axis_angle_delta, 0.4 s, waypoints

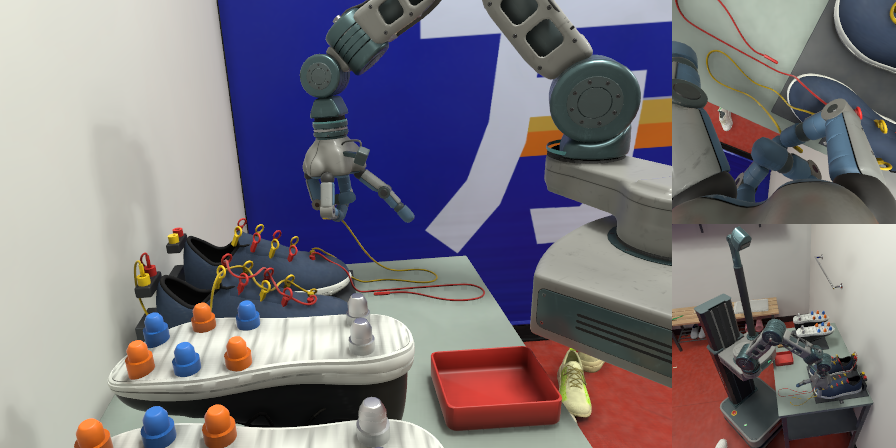R 546 142 109, -7 3 -100, 83 55 -5, 81, tips 0 -124 138, 7 0 130, 0 -23 98, -7 0 131. Base. Camera -122 708 433, 72 -60 -34, -66 -75 -7

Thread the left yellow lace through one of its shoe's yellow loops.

position: 1.6 4.4 -0.3; rotation: 0.35 -0.14 -0.93 8.0; gripper: 8.1; thumb: 0.0 -0.2 -0.2; index: -0.6 0.0 -0.6; middle: 0.0 0.0 0.0; ring: 0.5 0.0 -0.4
base: 0.0 0.0 0.0
